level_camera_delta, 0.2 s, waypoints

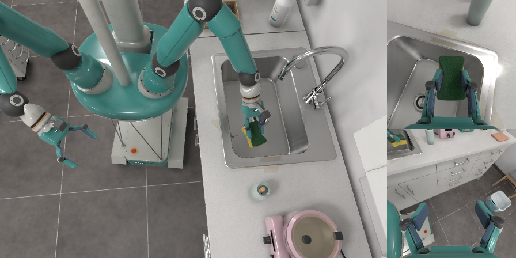R -331 795 218, 65 65 -40, -37 -18 -91, 96. L 246 958 343, 22 77 -60, -94 0 -35, 39. Camera 1920, 1 94 35, 100 -1 0

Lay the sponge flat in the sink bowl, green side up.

R500500500 L520590520500500500499
